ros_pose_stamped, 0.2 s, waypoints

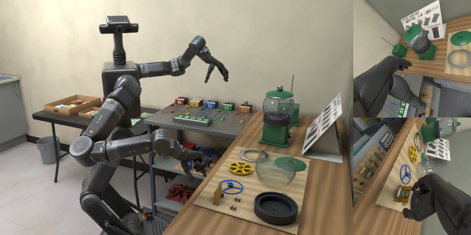R 252 -524 115, 35 -45 -82, 79 61 0, 33, tips 15 13 124, 15 80 125, 6 44 74, -10 40 66, -21 39 60. L 499 -7 384, 0 0 -100, -100 0 0, 96, tips 15 12 123, 21 -106 124, 4 -106 125, -13 -107 122, -28 -104 102. Base. Camera -29 -1471 718, 19 92 -33, 98 -21 -2
right_pose: {position: {x: 0.2519, y: -0.5245, z: 0.1151}, orientation: {x: 0.422, y: 0.857, z: -0.132, w: 0.267}}
right_gripper: {position: 0.0334}
right_thumb: {thumb_x: 0.0152, thumb_y: 0.0134, thumb_z: 0.1242}
right_index: {index_x: 0.0154, index_y: 0.0801, index_z: 0.1254}
right_middle: {middle_x: 0.0062, middle_y: 0.0436, middle_z: 0.0743}
right_ring: {ring_x: -0.0097, ring_y: 0.0404, ring_z: 0.0661}
right_little: {little_x: -0.0214, little_y: 0.0388, little_z: 0.0598}
left_pose: {position: {x: 0.4995, y: -0.0068, z: 0.3840}, orientation: {x: -0.707, y: 0.707, z: 0.001, w: 0.001}}
left_gripper: {position: 0.0960}
left_thumb: {thumb_x: 0.0151, thumb_y: 0.0120, thumb_z: 0.1231}
left_index: {index_x: 0.0211, index_y: -0.1057, index_z: 0.1242}
left_middle: {middle_x: 0.0040, middle_y: -0.1062, middle_z: 0.1253}
left_ring: {ring_x: -0.0125, ring_y: -0.1069, ring_z: 0.1216}
left_little: {little_x: -0.0281, little_y: -0.1044, little_z: 0.1022}
base: {forward: 0.0000, left: 0.0000, turn_left: 0.000}

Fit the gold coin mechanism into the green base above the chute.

right_pose: {position: {x: 0.2949, y: -0.5293, z: 0.1047}, orientation: {x: 0.353, y: 0.887, z: -0.110, w: 0.278}}
right_gripper: {position: 0.0352}
right_thumb: {thumb_x: 0.0153, thumb_y: 0.0124, thumb_z: 0.1242}
right_index: {index_x: 0.0153, index_y: 0.0809, index_z: 0.1253}
right_middle: {middle_x: 0.0062, middle_y: 0.0436, middle_z: 0.0746}
right_ring: {ring_x: -0.0097, ring_y: 0.0406, ring_z: 0.0663}
right_little: {little_x: -0.0212, little_y: 0.0387, little_z: 0.0600}
left_pose: {position: {x: 0.5000, y: -0.0070, z: 0.3838}, orientation: {x: -0.707, y: 0.707, z: 0.001, w: 0.000}}
base: {forward: -0.0001, left: 0.0001, turn_left: 0.000}
